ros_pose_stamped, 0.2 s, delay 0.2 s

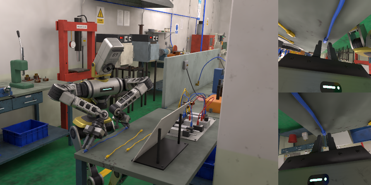R 427 -358 27, 23 -67 -70, 94 33 0, 20. L 280 49 27, -23 67 -71, -94 -33 0, 20. Base. Camera 1669 -1091 672, -73 65 -22, 66 75 4
right_pose: {position: {x: 0.4271, y: -0.3582, z: 0.0267}, orientation: {x: 0.534, y: 0.753, z: -0.223, w: 0.314}}
right_gripper: {position: 0.0197}
left_pose: {position: {x: 0.2799, y: 0.0487, z: 0.0265}, orientation: {x: -0.754, y: 0.534, z: 0.311, w: 0.222}}
left_gripper: {position: 0.0197}
base: {forward: 0.0000, left: 0.0000, turn_left: 0.000}

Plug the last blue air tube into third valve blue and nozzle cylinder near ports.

right_pose: {position: {x: 0.4264, y: -0.3578, z: 0.0152}, orientation: {x: 0.534, y: 0.753, z: -0.222, w: 0.313}}
left_pose: {position: {x: 0.2796, y: 0.0482, z: 0.0158}, orientation: {x: -0.756, y: 0.531, z: 0.312, w: 0.221}}
